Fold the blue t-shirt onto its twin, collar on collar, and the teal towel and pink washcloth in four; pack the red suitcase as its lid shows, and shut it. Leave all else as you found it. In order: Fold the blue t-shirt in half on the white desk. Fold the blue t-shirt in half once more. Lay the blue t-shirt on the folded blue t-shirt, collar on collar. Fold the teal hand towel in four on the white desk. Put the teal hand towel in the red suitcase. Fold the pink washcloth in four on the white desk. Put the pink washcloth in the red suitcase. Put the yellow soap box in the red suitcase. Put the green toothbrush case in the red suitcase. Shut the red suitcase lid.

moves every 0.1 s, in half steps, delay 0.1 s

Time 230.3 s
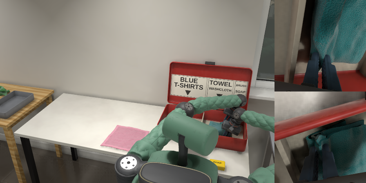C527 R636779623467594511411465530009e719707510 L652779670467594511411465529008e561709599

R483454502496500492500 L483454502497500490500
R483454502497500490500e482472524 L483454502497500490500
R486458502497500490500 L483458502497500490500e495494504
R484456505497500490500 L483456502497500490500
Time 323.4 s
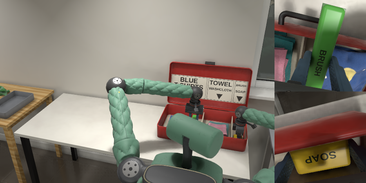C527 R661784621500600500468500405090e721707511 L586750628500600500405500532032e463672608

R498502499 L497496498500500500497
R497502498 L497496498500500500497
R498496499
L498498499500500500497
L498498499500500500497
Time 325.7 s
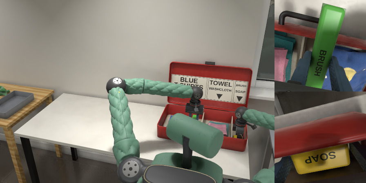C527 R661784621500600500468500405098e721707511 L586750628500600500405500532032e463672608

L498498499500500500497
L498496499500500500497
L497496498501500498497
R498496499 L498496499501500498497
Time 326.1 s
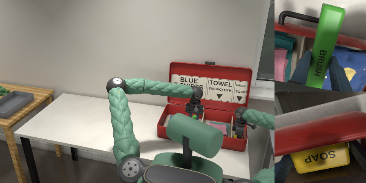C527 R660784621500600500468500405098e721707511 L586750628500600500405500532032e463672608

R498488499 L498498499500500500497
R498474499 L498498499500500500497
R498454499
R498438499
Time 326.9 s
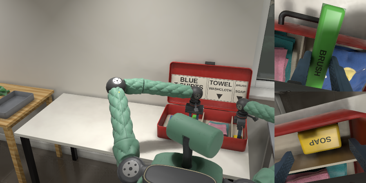C527 R661765621500600500468500405098e720699509 L586750628500600501405500532032e463672608

R500436500 L498496499500500500497
R498448499 L498496499500500500497
R497468498 L498496499500500500497
L498498499500500500497
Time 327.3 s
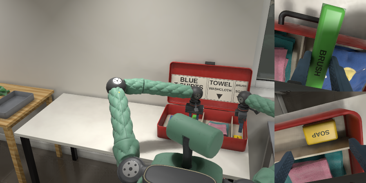C527 R661755621500600500468500405098e720696509 L586750629500600500405500532032e463672608

L497498498500500500497
R498498499 L497498498500500500497
R498496499500500500497 L498496499500500500497
R500490493501500498497 L506496502501500498497
R505482484505500496500 L516496509500500497497
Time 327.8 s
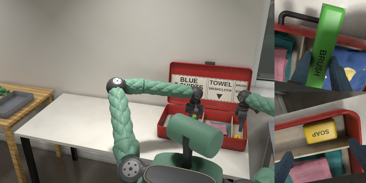C527 R661755621500600500468500405096e720696508 L586750629499600500405499532032e463672608

R513468470510500497497e512490471 L531496518498500499497
R518458459514500495500 L546494525500500500497
R520450453516498495497 L556492529e572508514
R520448453516498495500 L559492532e575510514
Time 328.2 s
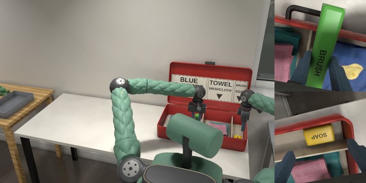C527 R664749614503600508468508406089e725693497 L594750633500600500405500532032e473673610

R520448453515500494497 L559494532e575514514
R520448453515500494500 L562496531e578520513
R518452456514500495497 L563496530e582520511
R516454459512500497500 L566496525e583522510
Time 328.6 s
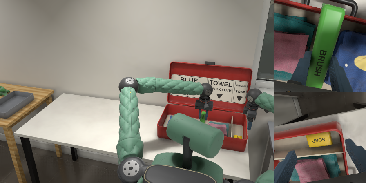C527 R669739605507598519470520407083e729692484 L607749640500600500405500532032e486674611

R514454465516500495497 L567498520e584524508
R513456470519500494500 L568502519e585526506
R510460473520500493497 L568502516e586524502
R508458476520500493500 L569502514e587526500
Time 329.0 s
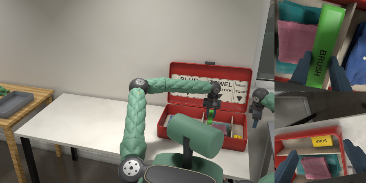C527 R672730598510595531470532410077e732693473 L621750644500600500405500532032e501677612

R507462478518500493497 L569502512e588530499
R508462479518500493500 L569502512e588530496
R508462479518500493497 L569502512e590532493
R507462478519500494500 L570502510e593534490
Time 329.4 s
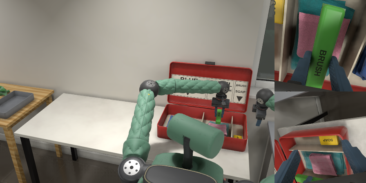C527 R675723594515589543472546415071e733694464 L636751647500600500405500532032e517680610

R506464479518500493497 L570502510e592536487
R507464480516500495500 L567502510e594536485
R506462479516500495497 L567504510e599540482
R506464479518500493500 L568504509e598542476
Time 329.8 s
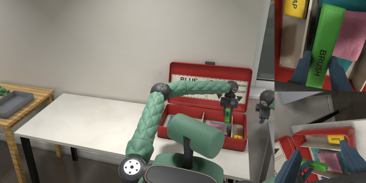C527 R677716590518582554474557422065e735695456 L651752650500600500405500532032e533685607

R506464479518500493497 L570502510e600544470
R507462480518500493500 L570500510e604548465
R506464482516500495500 L560502507e598548466
R504474485512500497500 L544500505e581542468
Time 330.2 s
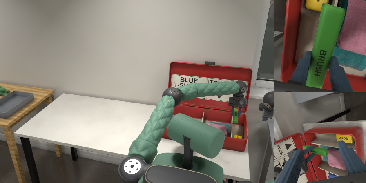C527 R679709586522574564477567430062e735698449 L666753652500600500405500532032e550691602

R499482492 L525500504e561534476
R496490495503500500500 L509498502
R496494499501500498497
hold
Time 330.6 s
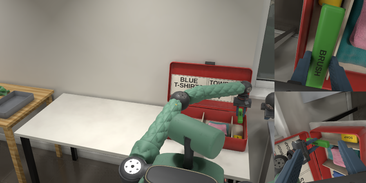C527 R679706584523571567478571433062e736698447 L671754653500600500405500532032e555693599

R498498499500500500500 L497496498500500500497
L498498496500500500497
hold
L497496498500500500497
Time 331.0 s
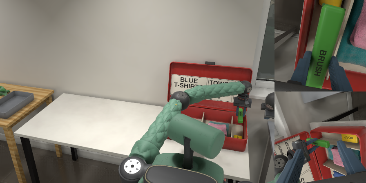C527 R680706584523571567478571433059e736698447 L672754652500600500405500532032e555693599

L496496499500500500497
L496496499
L496496499500500500497
L497496498500500500497
hold
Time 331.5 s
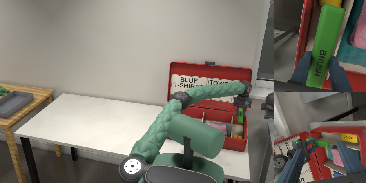C527 R679706584523571567478571433059e736698447 L671754653500600500405500532032e555693599

L497496498501500498497
L496496499501500498497
L496498499500500500497
L498508499498500499497
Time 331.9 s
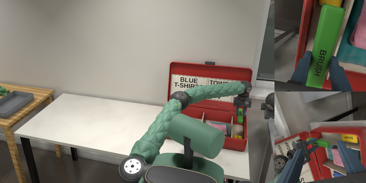C527 R679706584523571567478571433059e736698447 L671754653500600500405500532032e555693600

L500520503
L500534507500498500500
R496496499 L498544506500498500497
L498552503
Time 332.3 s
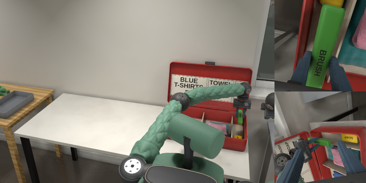C527 R679706584523571567478571433059e736698447 L672760654500600500405501531032e556698600

L497550500e524542495
L497550498501500498497e525540496
L497548498500500500497e525542494
L496540499500500500497
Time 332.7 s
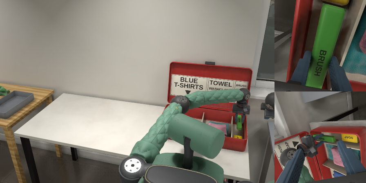C527 R679706584523571567478571433059e736698447 L672771654501600500405501531032e556702601

L497526498
L497512498
hold
hold
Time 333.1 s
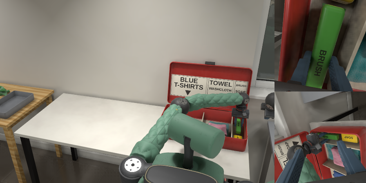C527 R679706584523571567478571433059e736698447 L672776654501600500405501531032e556704602

hold
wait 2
L496496499
hold
L494494498
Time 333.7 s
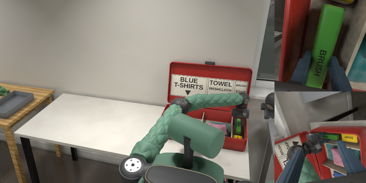C527 R679706584523571567478571433059e736698447 L672776654501600499405501531032e556704602

hold
hold
hold
L498498499
L498500499
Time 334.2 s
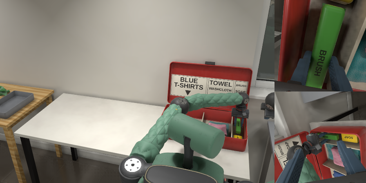C527 R679706584523571567478571433059e736698447 L672776654501600499405501531032e556704602

L497504498
L497506498
L497508498
L498508499502500501497
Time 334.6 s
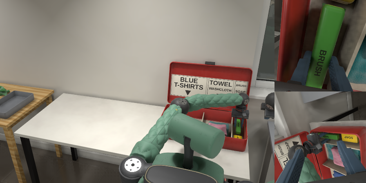C527 R679706584523571567478571433059e736698447 L672778654501600499405501531032e556705602

L498508499502502501497
L498506499
L497506498
L497506498500500500497
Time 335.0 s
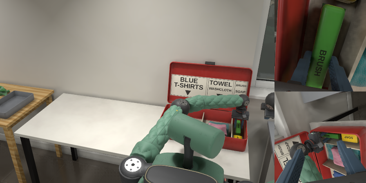C527 R679706584523571567478571433059e736698447 L672780654500600500405500532032e556707602

L497508498500500500497
L498508499500500500497
L497508498500500500497
L497508498500500500497
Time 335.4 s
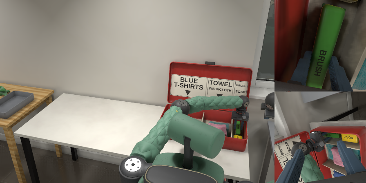C527 R679706584523571567478571433059e736698447 L672782654500600500405500532032e557708602

L497508498500500500497
L498508499500500500497
L498506499501500498497
L497504498
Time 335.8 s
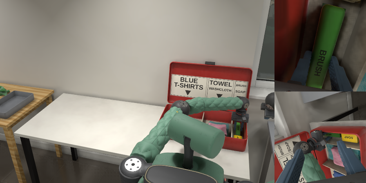C527 R679706584523571567478571433059e736698447 L672785654500600500405500532032e557710602

L497496498500500500500
hold
hold
hold
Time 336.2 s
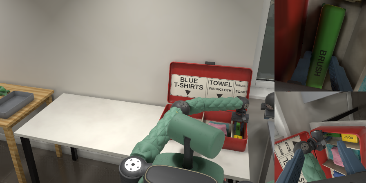C527 R679706584523571567478571433059e736698447 L672785654500600500405500532032e557710602

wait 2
L496496499500500500510
L496496499500500500508
hold
L498494499
hold
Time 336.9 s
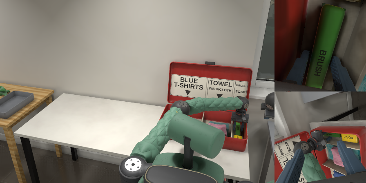C527 R679706584523571567478571433059e736698447 L672785654500600500405500532040e557710602

hold
hold
L497494498
hold
hold
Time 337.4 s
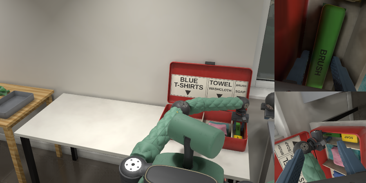C527 R679706584523571567478571433059e736698447 L672784654500600500405500532040e557710602

hold
hold
L496478499
L496456499
L496428499501498498500
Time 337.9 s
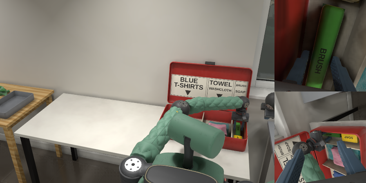C527 R679707584523571567478571433059e736698447 L672780654500600500405500532040e557708602

R497496498 L497412498e519474484
L497402498e523468480
L496402495500500500506e524470478
L483408490500504500500
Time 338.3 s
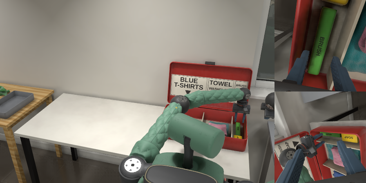C527 R679706584523571567478571433059e736698447 L672762654500600500405500531040e556698601

L469416482500506500500
L450420473500510500500
L442426464500512500500e448456513
L438434463500512500500e444456511
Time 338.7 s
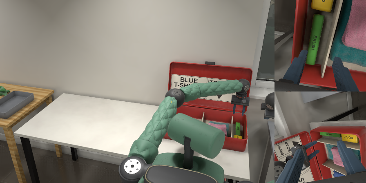C527 R679706584523571567478571433059e736698447 L664746649500600501407500537046e544686603

L436436462500512500514e444460511
L428446466500514500500e434470515
L420458473500514497500e424478518
L411468478501516496500e410484520
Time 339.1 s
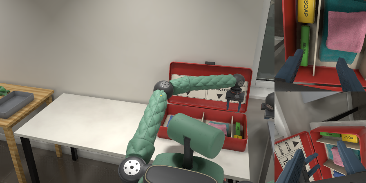C527 R679706584523571567478571433059e736698447 L650735642501600502411500546060e526676607

L409476482501516496500e408492519
L406478482502518494500e408496519
L406482482500516493500e408500516
L406480482500516493500e406500512
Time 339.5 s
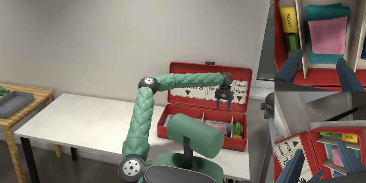C527 R679706584523571567478571433059e736698447 L631731639506600503417503556060e503672610

L408480483501516496500e411504508
L406482482502516494500e411506506
L408484483502516494500e410510503
L405482484502516494500e408510499
